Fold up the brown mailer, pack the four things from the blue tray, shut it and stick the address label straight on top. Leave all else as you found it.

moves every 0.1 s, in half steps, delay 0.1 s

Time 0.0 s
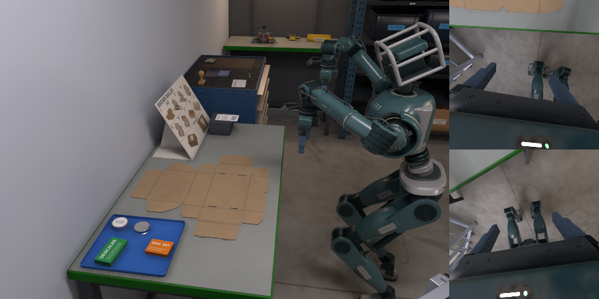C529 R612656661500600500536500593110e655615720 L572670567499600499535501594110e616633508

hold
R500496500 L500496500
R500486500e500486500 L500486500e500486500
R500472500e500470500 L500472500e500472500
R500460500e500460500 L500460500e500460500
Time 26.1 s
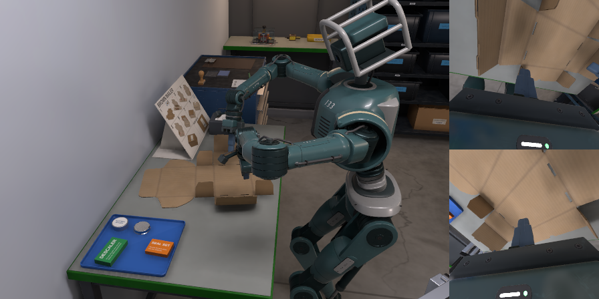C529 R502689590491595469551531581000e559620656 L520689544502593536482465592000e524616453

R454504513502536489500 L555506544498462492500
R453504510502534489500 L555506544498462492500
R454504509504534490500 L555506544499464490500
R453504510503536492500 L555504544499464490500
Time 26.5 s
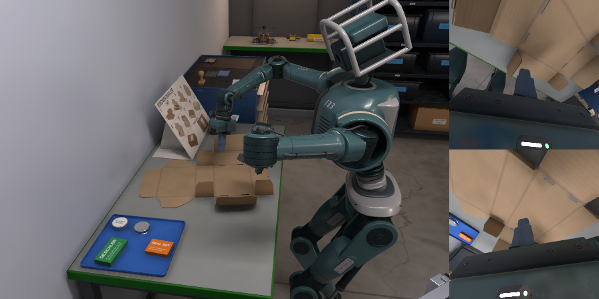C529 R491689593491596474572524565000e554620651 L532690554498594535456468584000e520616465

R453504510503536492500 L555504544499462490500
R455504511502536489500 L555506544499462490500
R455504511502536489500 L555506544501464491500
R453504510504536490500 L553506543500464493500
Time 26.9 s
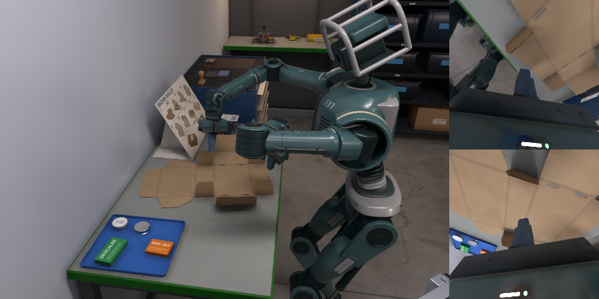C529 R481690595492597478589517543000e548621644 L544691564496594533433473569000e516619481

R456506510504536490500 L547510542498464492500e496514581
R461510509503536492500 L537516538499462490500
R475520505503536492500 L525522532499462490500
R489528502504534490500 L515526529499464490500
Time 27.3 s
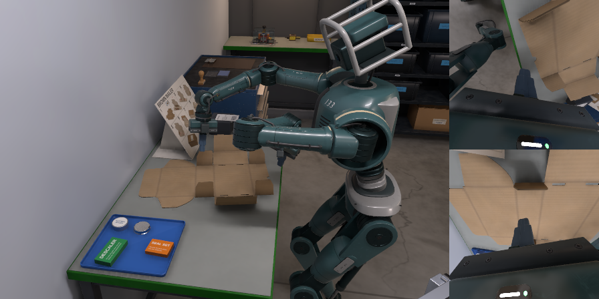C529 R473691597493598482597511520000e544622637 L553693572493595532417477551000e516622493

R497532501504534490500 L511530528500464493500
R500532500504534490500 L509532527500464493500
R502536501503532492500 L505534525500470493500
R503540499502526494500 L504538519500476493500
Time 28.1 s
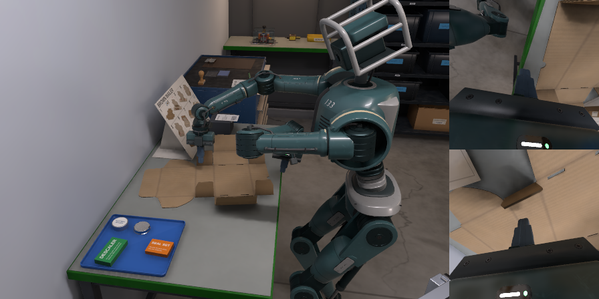C529 R473706597498599486598500482000e541630630 L557707581491596528402486514000e518636506

hold
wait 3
R498498499
L498500499
hold
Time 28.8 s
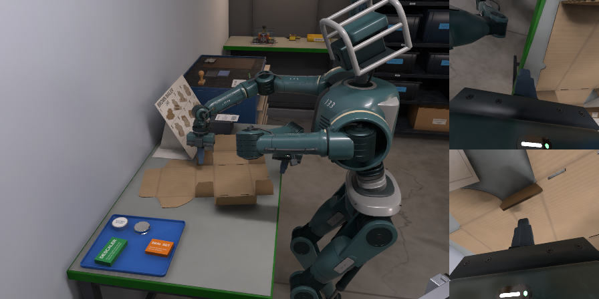C529 R473706597498599486598500481000e541630630 L557708581491596528402486514000e518636506

hold
hold
R507508493 L485500502
R511518486 L466504502
R516530482 L444506502e493488477
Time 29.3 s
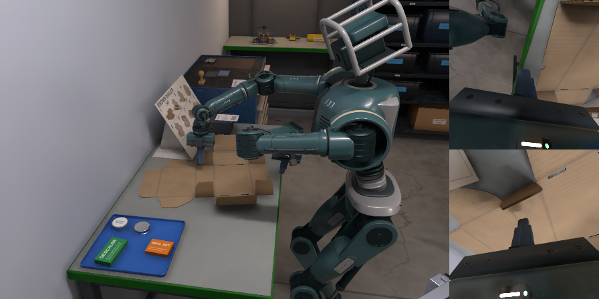C529 R474707596498599486598500481000e541630630 L554708581491596528402486514000e518636504

R518536479e498508496 L430510503
R512532484 L429518504501500498500
R505520492 L437524502
R503512499 L457524501
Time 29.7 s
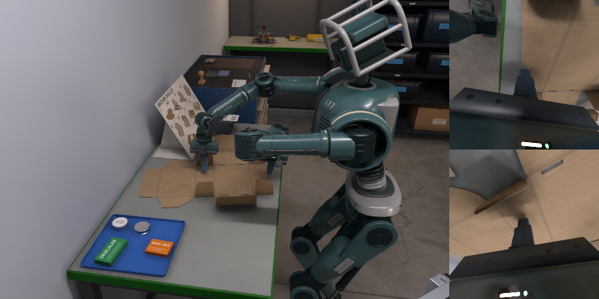C529 R476713593498599487598500482000e541632630 L542710582491596528402487514000e517635500

R500504500 L474520500
R500506500 L488518500
R500512500 L496516500
hold
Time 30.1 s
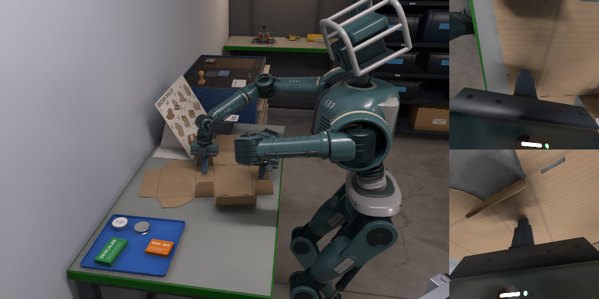C529 R477716592498599486598500481000e541633629 L535715582491596528402487515000e517637498

hold
R502506494 L503504492
R505504489 L504502479
R510504478 L506504461
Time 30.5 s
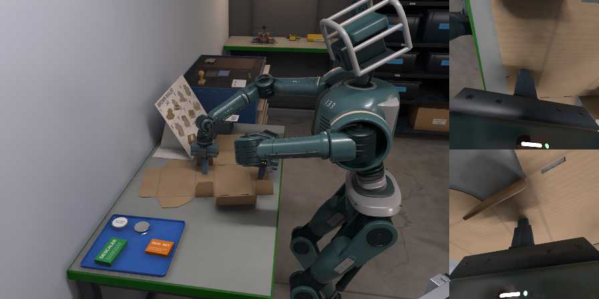C529 R477716592497599487598500481000e541633629 L535715581491595528402486515000e517637496

R512504470 L506504449
R513504465 L508504443
R513504465 L508504439e498488451
R514504464 L508504436
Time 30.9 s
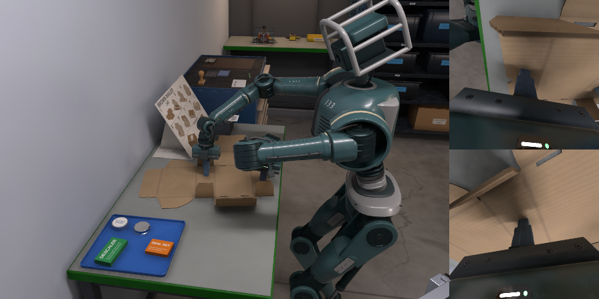C529 R479716587497599487598500481000e540632628 L536715571491595529402486515000e516636487

R514504464 L507504438
R513504468 L507504445
R513504473 L504502453
R508504479 L504502464
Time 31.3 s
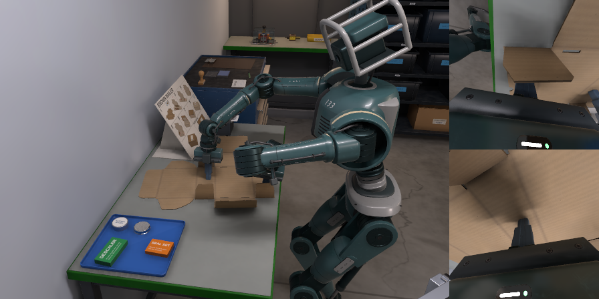C529 R481716580497599487598500481000e539631626 L537715559491595529402486514000e517635476

R505502484 L502500475
R503492492 L501492487
R498482499 L503482499
R481476511 L515480514
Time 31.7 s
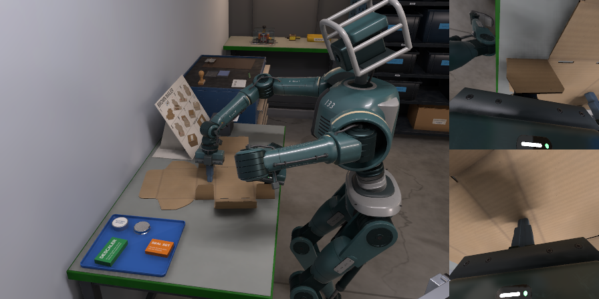C529 R482715577498599487598500482000e539631625 L537715555491596528402487514000e517634473

R464478522 L533484526
R448476533500498500500 L549486538e492504557
R444476543 L557484548e495506575
R463480555 L552484552e498506577
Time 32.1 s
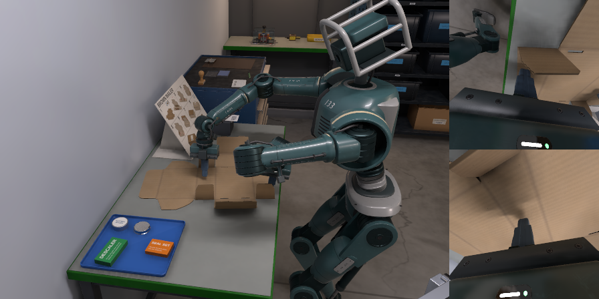C529 R474709583498599486598500482000e538631622 L545711561491596528402487514000e516634484

R486486562 L543488558500498500500
R497490560 L530492564
R501492546 L520494565
R503496525 L514496556
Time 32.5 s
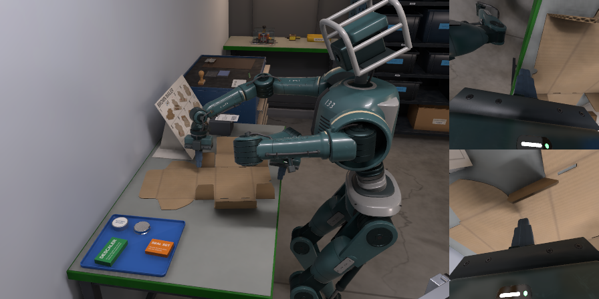C529 R471707595498599486598500482000e540630628 L554708574491596528402487514000e517636500

L511496543
R500500500500498500500 L507498523
L502500508
hold
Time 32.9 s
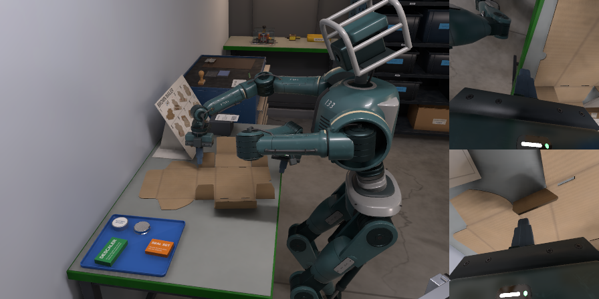C529 R471706597498599486599500483000e540630628 L556707582491596528402487514000e518637506

hold
hold
B501496504
B501490509
B502482515
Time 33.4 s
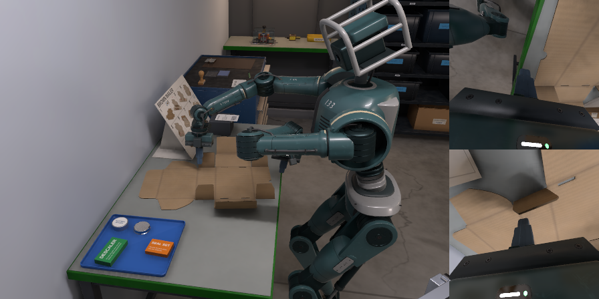C529 R471706597498599486599500483000e540630629 L556707582491596528402487513000e518637506

B503476520
B504471525
B504468527
B504467528
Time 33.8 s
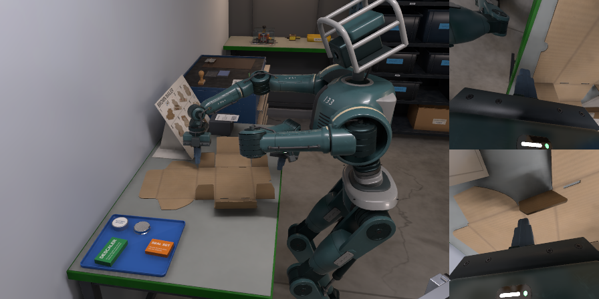C529 R468706598499599486599500489000e535630634 L554707588489596527401487507000e521637510

B504469526
B503473523
B503478519
B502485514
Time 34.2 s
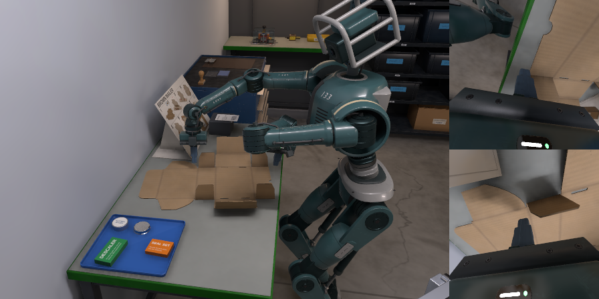C529 R465706600500599486600500498000e528630642 L551707598487596526401487499000e525637518

B501492508
hold
hold
hold
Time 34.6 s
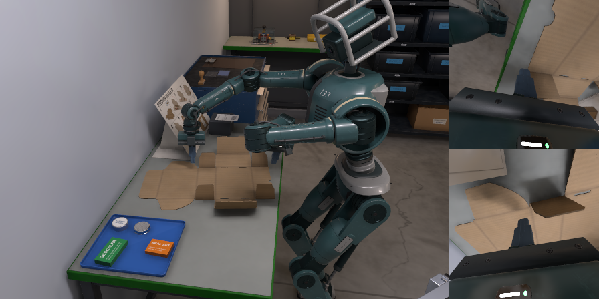C529 R464706600500599486600500500000e526630643 L550707600486596526401487497000e525637518

hold
hold
R502502523 L502500515
R502502542 L502500530
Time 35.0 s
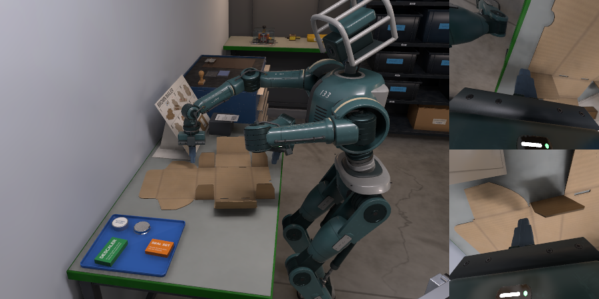C529 R464706602500599486600500500000e527630644 L550707601486596526401487497000e525637520

R500502533 L502500537
R502500511 L498500532500498500500
R510500499 L490500520
R519498500 L480498506
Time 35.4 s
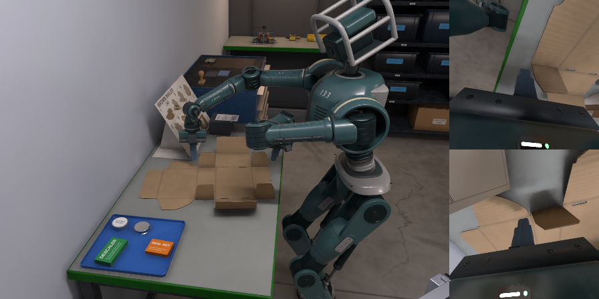C529 R464706606500599486600500500000e528630647 L550707607486596526401487496000e526638525

R523494501501500503500 L477494499500498504500
R523490501500500504500 L477490499500494507500
R524484499500500504500 L478486500499490509500
R527480498501500506500 L473482502498486515500
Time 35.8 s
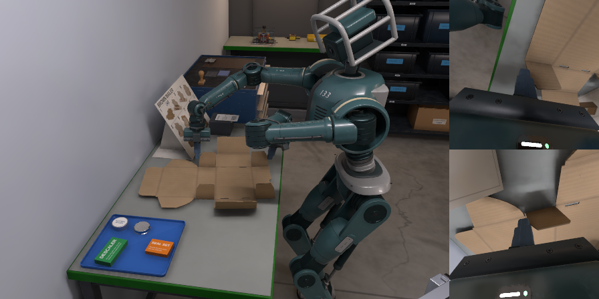C529 R469704606496599486600504500000e530626654 L546705607482595525402483492000e526636525

R530480498500498507500 L467480500495482518500
R534482498500498507500 L463480498494480520500
R537484498500500507500 L461482499492482521500
R537488498498500506500 L458486499487486520500
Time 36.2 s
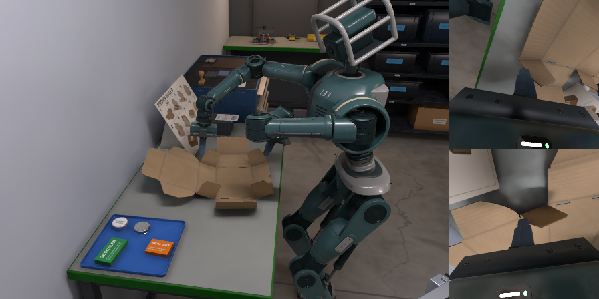C529 R475699606488598486599512500000e533620662 L541700608468593518406471482000e527632531

R539492499498500506500 L457492496480494520500
R539496499501500506500 L456494495473504521500
R540500497501498506500 L455498493471512519500
R540502497500498507500 L456502491474518519500
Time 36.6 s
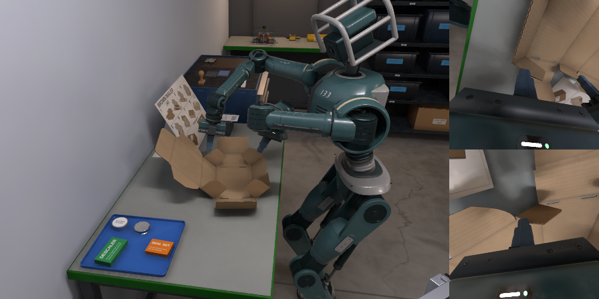C529 R481696605482597486598518500000e536617666 L534698608456590505411457488000e528628537

R540506500500500507500e514484519 L458504492478524519500
R540510500500500507500 L458504495484528521500
R538514500500500507500 L458506495493530519500
R536518499501500506500 L460510496498532518500
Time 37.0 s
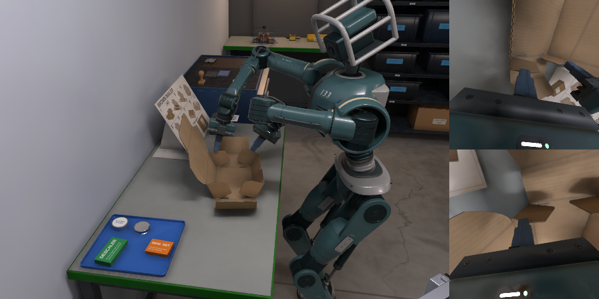C529 R490696605474595486596527500000e540613671 L526696608442582506419442512000e529622540

R533520500501500506500 L464512494505530518500
R531520500 L470516495509526515500
R519512500501500491500 L482514495506516506500
R512504500502500475515 L493512496
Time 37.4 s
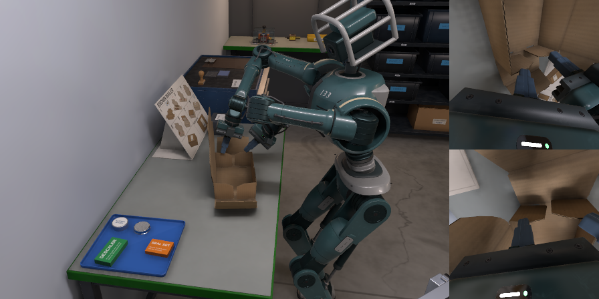C529 R496698605473595486596527500000e541614673 L520697608436574521430433522000e528621534

R512504500501500465500 L498510496498500499500
R519506500500500462529
R524504499499500464500
R526502500500500467526e490508486
